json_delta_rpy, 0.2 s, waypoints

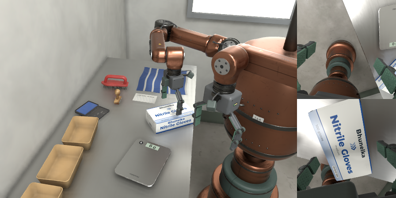R 370 -291 996, 0 0 -100, -19 -98 0, 138. L 512 90 1159, 0 0 -100, 9 -100 0, 138. Camera 1073 500 1742, -48 -67 -56, -82 57 2

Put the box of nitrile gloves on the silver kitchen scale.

{"right": {"position": {"x": 0.2, "y": -0.2, "z": -4.3}, "rotation": {"roll": 0.0, "pitch": 0.1, "yaw": 0.0}}, "left": {"position": {"x": -0.2, "y": 0.2, "z": 0.0}}}
